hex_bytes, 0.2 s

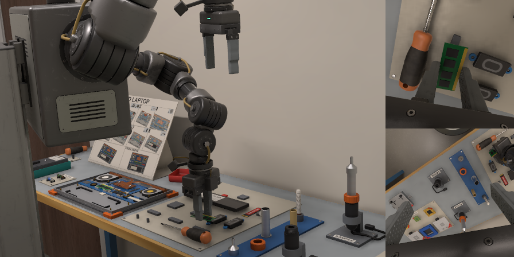R 54 166 1310, 0 100 0, -39 0 92, 110. L -8 599 1525, 0 100 0, 64 0 77, 29. Base. Camera 1457, -1 23 97, 100 6 0

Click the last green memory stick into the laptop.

8008008008008008000008E58317FD80080080EFFF800800800
